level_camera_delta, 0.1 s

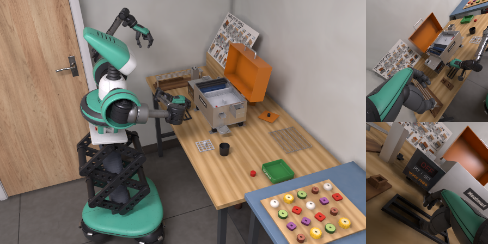R -38 1241 1887, 33 94 12, 88 -35 31, 34, tips 15 23 124, 24 72 125, 7 72 125, -10 40 66, -21 39 59. L -270 863 2033, 0 100 0, -100 0 4, 35, tips 15 -22 124, 24 -72 126, 6 -72 125, -10 -41 66, -22 -39 60. Base. Camera 1265, -2 58 81, 100 4 0

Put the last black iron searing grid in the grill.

R500501499499500500507t500493500r500500500l500500500 L500500500500500500501t500501500i500500500m500500500r500500499l500500500
